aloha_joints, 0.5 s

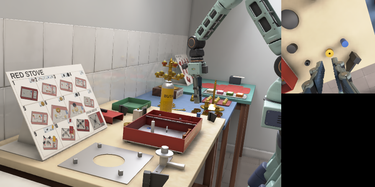R joints 6 30 -21 111 11 50 -23, 405 -162 937, -15 4 -99, -17 -98 -2, 21. Torso joints 385. Base. Camera 110 1331 1236, 37 -91 -19, -92 -39 8
[0.102, 0.523, -0.359, 1.945, 0.197, 0.873, -0.399, 0.15, 0.385, 0.000, 0.000, 0.000]

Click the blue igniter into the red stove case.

[0.216, 0.652, -0.417, 1.873, 0.343, 0.832, -0.263, 0.15, 0.384, 0.000, 0.000, 0.000]
